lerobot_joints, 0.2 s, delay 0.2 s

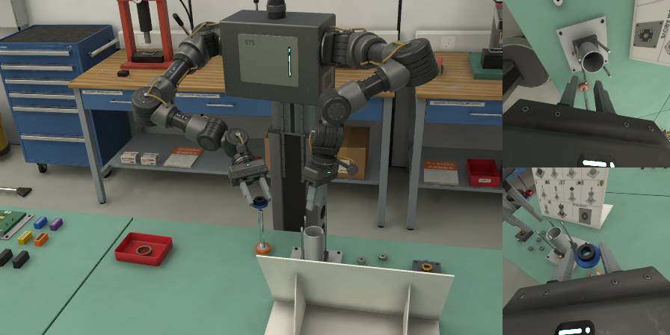R joints 72 9 -107 103 -6 -51 -88, 530 134 186, 60 63 -50, 73 -69 0, 46. L joints 106 46 -122 111 -56 -1 -132, 517 299 198, 15 -14 -98, 95 -25 18, 30. Torso joints 802. Camera 1760 750 1018, -79 -41 -47, -43 90 -6
{"right_j1.pos": 72.3, "right_j2.pos": 9.5, "right_j3.pos": -106.7, "right_j4.pos": 103.4, "right_j5.pos": -6.1, "right_j6.pos": -50.7, "right_j7.pos": -88.3, "right_grip.pos": 42, "left_j1.pos": 105.8, "left_j2.pos": 45.6, "left_j3.pos": -122.4, "left_j4.pos": 110.9, "left_j5.pos": -55.6, "left_j6.pos": -0.8, "left_j7.pos": -131.9, "left_grip.pos": 27, "t1.pos": 802.4}

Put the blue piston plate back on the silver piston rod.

{"right_j1.pos": 71.7, "right_j2.pos": 9.0, "right_j3.pos": -107.4, "right_j4.pos": 102.6, "right_j5.pos": -4.5, "right_j6.pos": -50.6, "right_j7.pos": -89.3, "right_grip.pos": 33, "left_j1.pos": 109.5, "left_j2.pos": 36.1, "left_j3.pos": -127.1, "left_j4.pos": 96.8, "left_j5.pos": -62.8, "left_j6.pos": 12.8, "left_j7.pos": -155.7, "left_grip.pos": 27, "t1.pos": 802.2}
